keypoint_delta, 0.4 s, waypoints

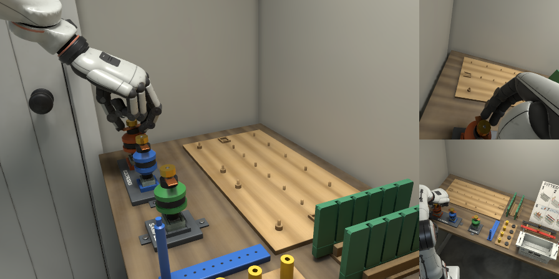R -196 255 751, -2 97 23, 100 2 2, 35, tips 23 38 177, 33 94 178, 9 93 178, -14 57 94, -30 55 85. Camera 1228, -2 38 93, 100 5 0

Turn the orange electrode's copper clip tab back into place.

R503503502515501492473501498t498509498i500497500m500495499r500500496l501500496
